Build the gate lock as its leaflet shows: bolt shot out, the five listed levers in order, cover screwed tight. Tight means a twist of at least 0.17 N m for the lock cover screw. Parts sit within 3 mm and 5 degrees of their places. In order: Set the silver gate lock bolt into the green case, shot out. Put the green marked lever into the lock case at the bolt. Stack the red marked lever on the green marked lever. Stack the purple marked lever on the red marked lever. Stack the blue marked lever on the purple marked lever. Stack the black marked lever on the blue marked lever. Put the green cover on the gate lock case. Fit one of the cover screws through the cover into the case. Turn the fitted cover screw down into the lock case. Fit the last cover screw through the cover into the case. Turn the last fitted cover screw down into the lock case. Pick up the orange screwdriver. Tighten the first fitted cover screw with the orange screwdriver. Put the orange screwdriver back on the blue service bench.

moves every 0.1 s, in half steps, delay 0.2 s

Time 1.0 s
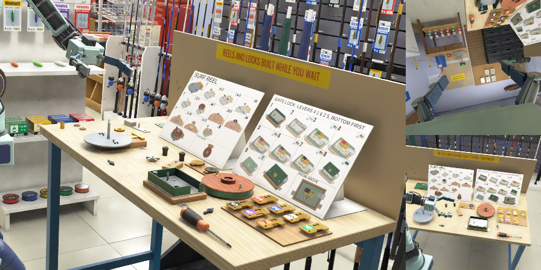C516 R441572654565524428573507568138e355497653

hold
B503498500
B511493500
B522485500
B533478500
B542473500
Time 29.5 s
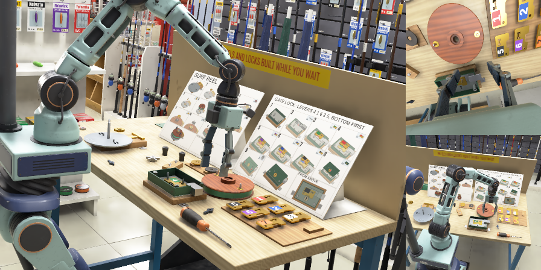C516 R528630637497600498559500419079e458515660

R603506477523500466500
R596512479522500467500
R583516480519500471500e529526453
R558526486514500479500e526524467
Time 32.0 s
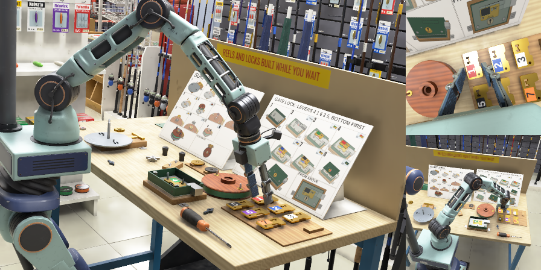C516 R557646632529593521558500419046e472526642

hold
hold
hold
R500494500
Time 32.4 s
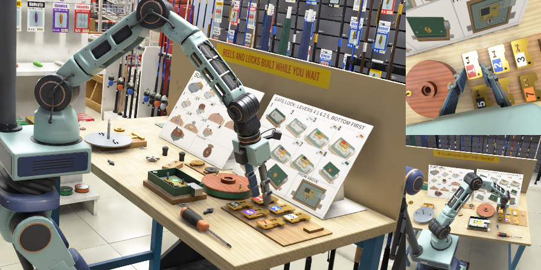C516 R557646632529593521558500419041e472526642

R500482500
R497464501
R496446501500502500500
R483442505501510503500
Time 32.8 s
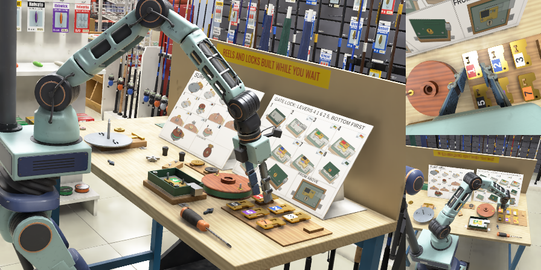C516 R557642632530593521558500419041e471525643

R465454509500524506500
R446472515499536508500
R429486520499548510500
R423496520497554509500
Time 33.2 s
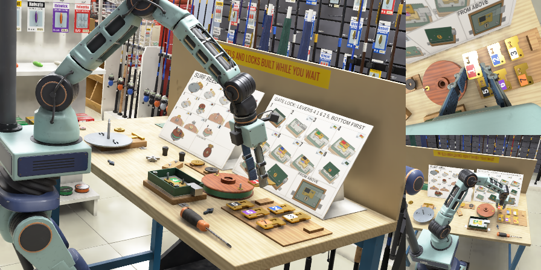C516 R550632634529594516544502410041e462516648

R418500522497556509500
R416500521497556508500
R419500520498558506500
R416502521497558503500
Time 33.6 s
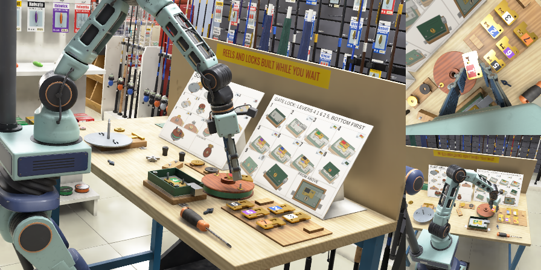C516 R533632638528596502504501400041e449509659

R418502522496558501500e440488564
R421500521496556501500
R422500522496554499500
R421500521495554496500
